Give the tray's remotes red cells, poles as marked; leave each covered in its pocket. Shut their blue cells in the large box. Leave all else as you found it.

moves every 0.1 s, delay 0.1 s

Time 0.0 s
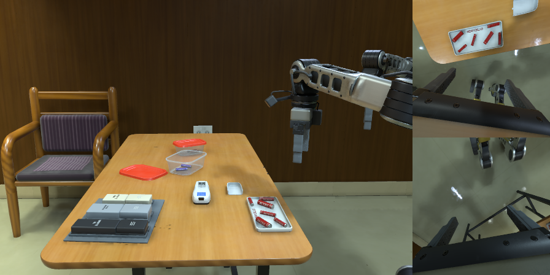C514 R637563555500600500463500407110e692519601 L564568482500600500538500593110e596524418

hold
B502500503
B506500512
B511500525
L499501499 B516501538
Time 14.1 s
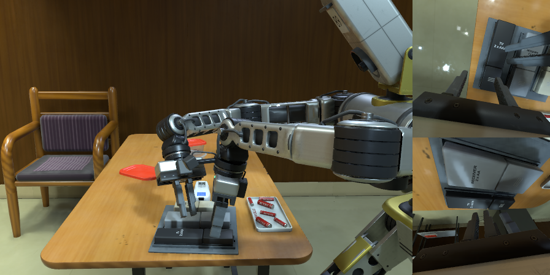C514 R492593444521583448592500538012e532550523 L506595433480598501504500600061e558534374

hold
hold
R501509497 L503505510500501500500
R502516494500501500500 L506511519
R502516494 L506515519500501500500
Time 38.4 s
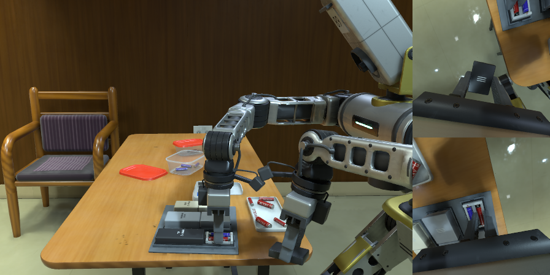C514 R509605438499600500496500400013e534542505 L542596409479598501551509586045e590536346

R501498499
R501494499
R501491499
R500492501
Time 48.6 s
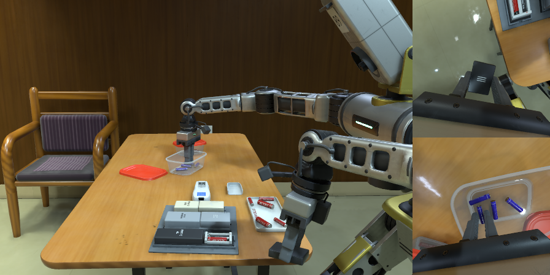C514 R484607590500600500458500409015e556545580 L542596409479598501551509586045e590536346

R503476495500501500500
R506482488500502500500
R512482476500503500500
R518482465500505499500
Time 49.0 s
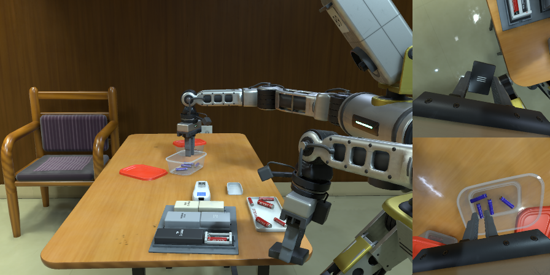C514 R486597586499600501456500410015e560541583 L542596409479598501551509586045e590536346

R523488456499507499500
R526495450499508500500
R528498447500508500500
R528499445500508499500
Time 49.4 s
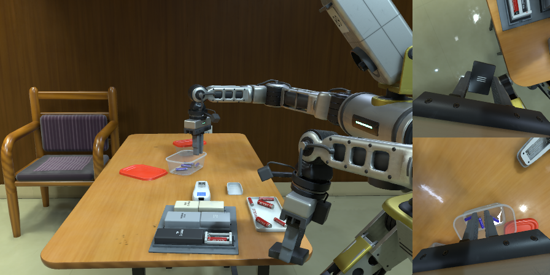C514 R495592569499600501448500414015e565540587 L542596409479598501551509586045e590536346

R528500445499508499500e501495500
R528501445499508499500
R528500444499508499500
R529500444499508499500
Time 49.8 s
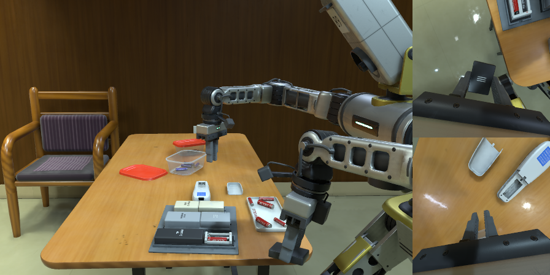C514 R507592545499600501438500421015e566539587 L542596409479598501551509586045e590536346

R529500444499508500500
R528501444499508500500
R528503445500508499500
R528504445500508499500e471494472
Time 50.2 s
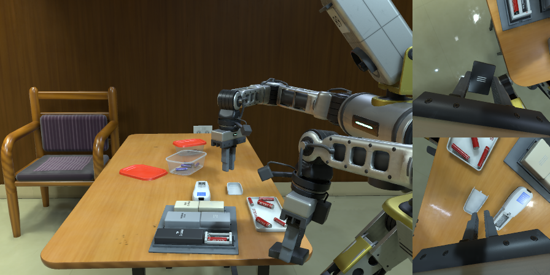C514 R520592520499600500429500429015e558538582 L542596409479598501551509586045e590536346

R528504445499508500500e471491467
R528505445499508500500
R528506445499508499500
R528506446499508500500
